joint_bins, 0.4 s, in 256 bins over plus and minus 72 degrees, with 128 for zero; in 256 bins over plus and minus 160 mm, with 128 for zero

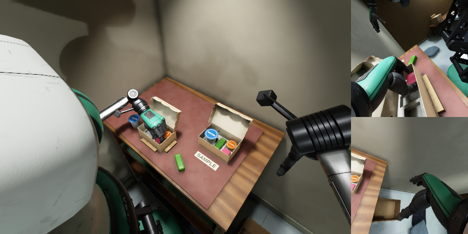R joints 84 37 -64 111 -126 96 -117, 510 -80 296, 0 0 -100, 100 0 0, 96, tips 15 -12 123, 21 106 124, 4 106 125, -13 107 122, -28 104 102. L joints -25 32 32 110 101 -91 -82, 280 319 54, 7 -38 -92, -30 87 -38, 17, tips 15 -23 124, 15 -67 125, 7 -44 67, -10 -41 59, -21 -41 54. Torso joints 288. Base. Camera 180 -144 687, 26 63 -73, 89 -45 -7

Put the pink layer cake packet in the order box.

128 128 128 128 128 128 128 255 128 128 128 128 128 128 128 128 128 128 128 128 128 128 128 128 128 127 127 128 128 127 54 128 134 129 127 122 129 128 128 128 128 128 128 128 128 128 128 128 128 128
